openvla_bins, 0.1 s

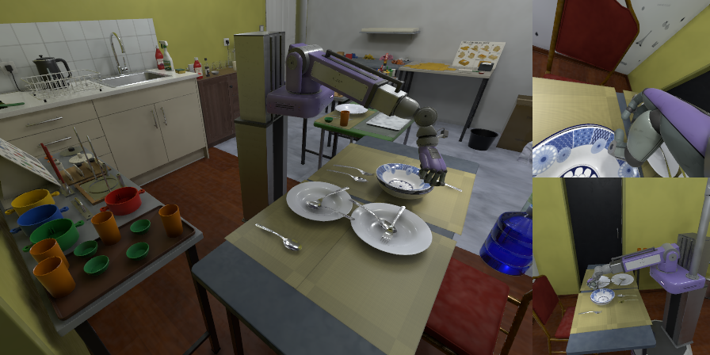R 568 24 927, -5 82 57, 14 57 -81, 5, tips 18 30 104, 18 65 105, 7 36 86, -8 32 78, -18 32 70. Base. Camera 609, -3 -85 -53

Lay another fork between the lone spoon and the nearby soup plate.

117 133 121 127 116 118 14 128 128 128 128 128 128 128 128 128 128 128 128 128 128 128 128 128 128
